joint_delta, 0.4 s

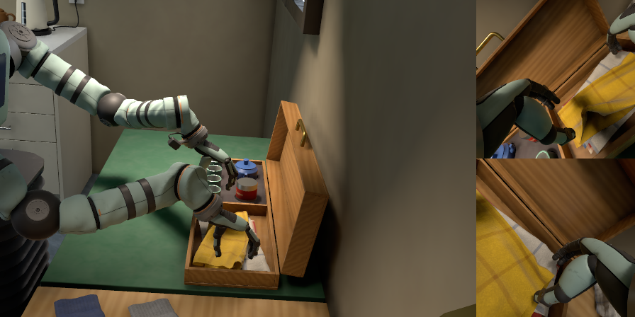R joints 54 23 -28 67 39 -74 54, 676 -165 835, 8 -1 -100, 100 0 8, 57, tips 13 5 105, 18 74 105, 4 74 105. L joints 62 15 -36 77 47 -96 79, 625 18 904, 4 -7 -100, -100 0 -4, 46, tips 13 -10 104, 18 -68 105, 3 -68 105. Torso joints 238. Base. Camera 630 -1145 1483, 3 92 -40, 100 0 8

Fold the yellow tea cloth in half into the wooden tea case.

R494491494481490526495501t500499500i500500500m500500500 L500500500500500500500499t500500500i500500500m500500500 B500500500
